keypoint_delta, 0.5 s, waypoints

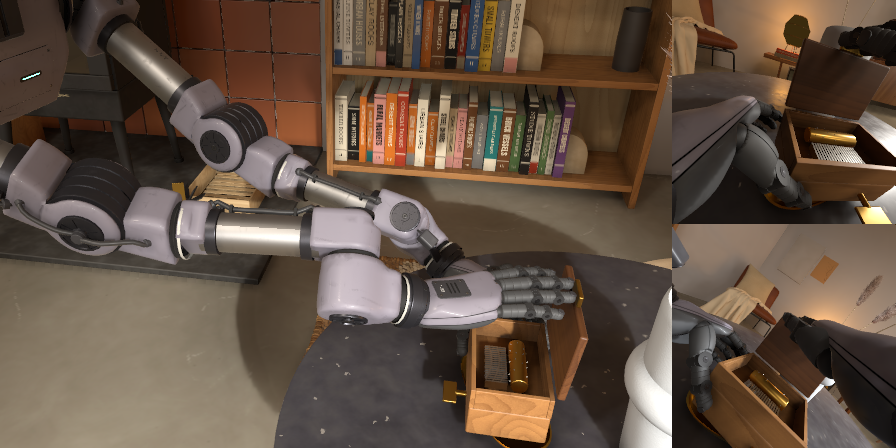R 205 550 655, 55 83 10, 82 -56 14, 30, tips 55 104 74, 30 143 97, 5 154 102, -20 145 97, -44 122 85. L 238 627 719, 9 60 -79, -100 9 -5, 96, tips 16 13 122, 26 -108 123, 5 -108 125, -16 -108 121, -40 -103 103. Base. Camera 1048, 0 51 86, 100 0 0

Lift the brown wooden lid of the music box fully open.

R502501500505496499498501496t500500500i500500500m500499500r500499500l499500500 L500500500t499501500i500501501m500500499r500500500l500499500 B500500500
